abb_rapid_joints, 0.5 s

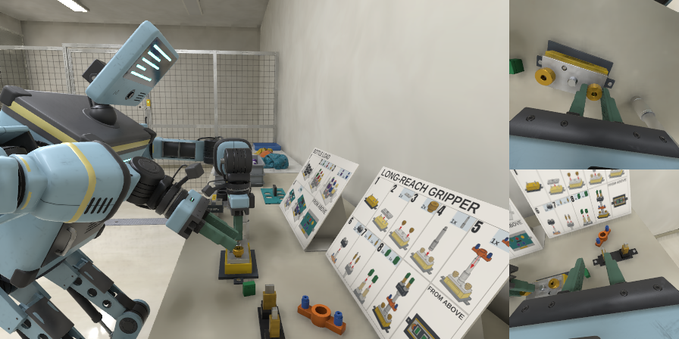R joints 147 65 -117 136 -143 62 84, 544 -257 160, 82 7 -57, 8 -100 -1, 36. L joints 120 5 -86 78 -93 93 87, 529 -36 73, 0 -1 -100, -24 97 -1, 25. Torso joints 326. Base. Camera 632 -780 407, -8 98 -20, 100 8 1
T_ROB_R: MoveAbsJ [146.6,64.8,-117.0,135.9,-142.6,62.2,84.2], vmax, fine, tool0;
T_ROB_R: g_MoveTo 36.1;
T_ROB_L: MoveAbsJ [119.8,4.7,-85.8,78.0,-93.2,93.1,87.1], vmax, fine, tool0;
T_ROB_L: g_MoveTo 25.5;
Set_torso [325.6];
Set_base [0.0,0.0,0.0];

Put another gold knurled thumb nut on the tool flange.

T_ROB_R: MoveAbsJ [146.6,64.7,-117.0,135.8,-142.5,62.2,84.1], vmax, fine, tool0;
T_ROB_L: MoveAbsJ [120.0,4.5,-86.5,77.6,-92.8,92.6,36.8], vmax, fine, tool0;
T_ROB_L: g_MoveTo 0.0;
Set_base [-0.1,-0.1,0.0];
